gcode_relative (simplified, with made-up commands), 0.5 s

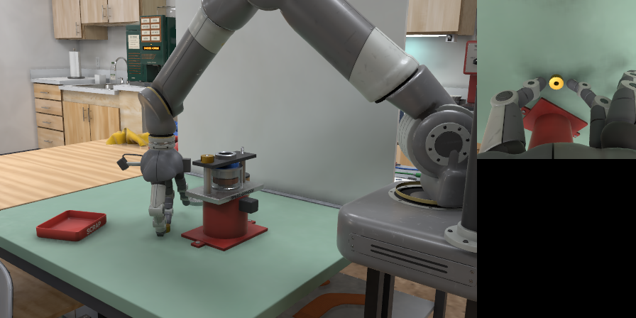R 621 133 24, -1 0 -100, 60 -80 -1, 39, tips 0 -32 176, 30 121 160, 0 30 178, -30 124 157. Camera -218 831 415, 64 -74 -22, -75 -66 1

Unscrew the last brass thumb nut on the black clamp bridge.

G91 G1 X-13.7 Y-2.5 Z93.9 A0.0 B-0.1 C-1.2 S32.0
M100 (thumb) 0.0 4.4 -0.5
M100 (index) 0.0 -0.3 0.9
M100 (middle) 0.0 -5.9 -1.2
